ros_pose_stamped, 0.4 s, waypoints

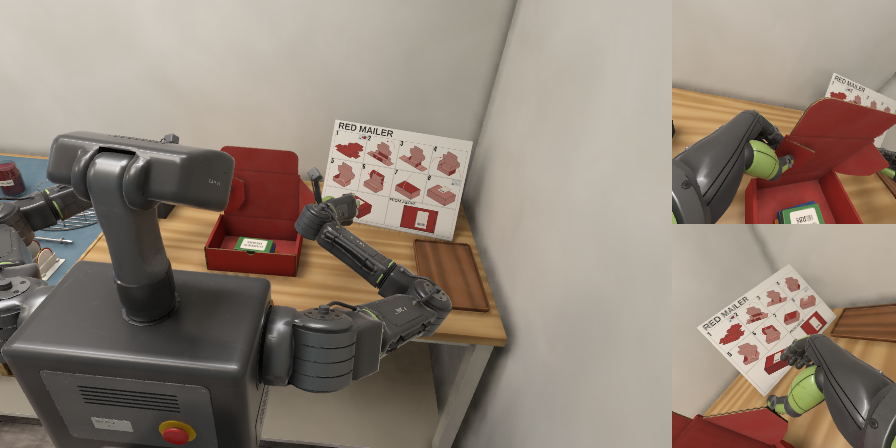R 625 -201 979, 84 33 -42, 36 -93 0, 58, tips 15 11 124, 21 84 125, 4 84 125, -13 85 122, -27 87 109. L 629 78 996, 7 -86 -51, -100 -8 -1, 1, tips 14 -36 124, 18 -52 124, 4 -53 124, -12 -55 121, -27 -51 109. Base. Camera -355 -233 1587, 82 1 -57, 7 -100 7
right_pose: {position: {x: 0.6253, y: -0.2009, z: 0.9789}, orientation: {x: -0.829, y: -0.155, z: -0.528, w: 0.099}}
right_gripper: {position: 0.0582}
right_thumb: {thumb_x: 0.0150, thumb_y: 0.0106, thumb_z: 0.1242}
right_index: {index_x: 0.0214, index_y: 0.0836, index_z: 0.1252}
right_middle: {middle_x: 0.0038, middle_y: 0.0841, middle_z: 0.1249}
right_ring: {ring_x: -0.0127, ring_y: 0.0848, ring_z: 0.1220}
right_little: {little_x: -0.0272, little_y: 0.0865, little_z: 0.1094}
left_pose: {position: {x: 0.6295, y: 0.0784, z: 0.9962}, orientation: {x: 0.638, y: -0.590, z: 0.365, w: 0.334}}
left_gripper: {position: 0.0011}
left_thumb: {thumb_x: 0.0142, thumb_y: -0.0365, thumb_z: 0.1238}
left_index: {index_x: 0.0185, index_y: -0.0519, index_z: 0.1244}
left_middle: {middle_x: 0.0042, middle_y: -0.0533, middle_z: 0.1243}
left_ring: {ring_x: -0.0124, ring_y: -0.0548, ring_z: 0.1205}
left_little: {little_x: -0.0270, little_y: -0.0507, little_z: 0.1094}
base: {forward: 0.0000, left: 0.0000, turn_left: 0.000}

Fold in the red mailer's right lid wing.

right_pose: {position: {x: 0.6115, y: -0.1781, z: 0.9808}, orientation: {x: -0.828, y: -0.192, z: -0.513, w: 0.117}}
right_gripper: {position: 0.0610}
right_thumb: {thumb_x: 0.0151, thumb_y: 0.0077, thumb_z: 0.1242}
right_index: {index_x: 0.0214, index_y: 0.0838, index_z: 0.1252}
right_middle: {middle_x: 0.0038, middle_y: 0.0843, middle_z: 0.1249}
right_ring: {ring_x: -0.0127, ring_y: 0.0850, ring_z: 0.1220}
right_little: {little_x: -0.0273, little_y: 0.0865, little_z: 0.1094}
left_pose: {position: {x: 0.6298, y: 0.0784, z: 0.9951}, orientation: {x: 0.638, y: -0.589, z: 0.365, w: 0.334}}
left_gripper: {position: 0.0000}
left_thumb: {thumb_x: 0.0163, thumb_y: -0.0614, thumb_z: 0.1128}
left_index: {index_x: 0.0195, index_y: -0.0354, index_z: 0.1164}
left_middle: {middle_x: 0.0050, middle_y: -0.0453, middle_z: 0.1203}
left_ring: {ring_x: -0.0121, ring_y: -0.0531, ring_z: 0.1199}
left_little: {little_x: -0.0271, little_y: -0.0506, little_z: 0.1094}
base: {forward: -0.0001, left: 0.0000, turn_left: 0.000}
